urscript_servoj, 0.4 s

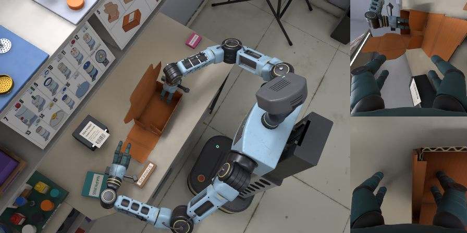R joints 65 21 -70 87 63 -100 -31, 494 -68 18, 3 -4 -100, -1 100 -4, 105, tips 18 -58 131, 19 63 130, -19 58 131, -19 -58 131. L joints 22 54 -10 72 128 -85 -85, 512 318 111, 26 -93 -25, -6 25 -97, 89, tips 19 53 131, 19 -53 131, -19 -53 131, -19 53 131. Torso joints 679. Base. Camera 225 529 1491, 12 -31 -94, -88 -48 5
servoj([1.1295, 0.3606, -1.2146, 1.5237, 1.0945, -1.7487, -0.5381]) # right
rq_move(16) # right
set_thumb([0.018, -0.058, 0.131]) # right
set_index([0.019, 0.063, 0.130]) # right
set_middle([-0.019, 0.058, 0.131]) # right
set_ring([-0.019, -0.058, 0.131]) # right
servoj([0.3866, 0.9431, -0.1725, 1.2597, 2.2407, -1.4766, -1.4836]) # left
rq_move(51) # left
set_thumb([0.019, 0.053, 0.131]) # left
set_index([0.019, -0.053, 0.131]) # left
set_middle([-0.019, -0.053, 0.131]) # left
set_ring([-0.019, 0.053, 0.131]) # left
set_torso([0.679])
set_base([0.000, 0.000, 0.0000])

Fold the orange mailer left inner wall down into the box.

servoj([1.1318, 0.3401, -1.2419, 1.5074, 1.0673, -1.7557, -0.5219]) # right
rq_move(19) # right
set_index([0.019, 0.061, 0.131]) # right
servoj([0.3661, 0.9353, -0.1690, 1.2322, 2.2397, -1.4922, -1.5235]) # left
rq_move(50) # left
set_base([0.000, 0.000, -0.0004])
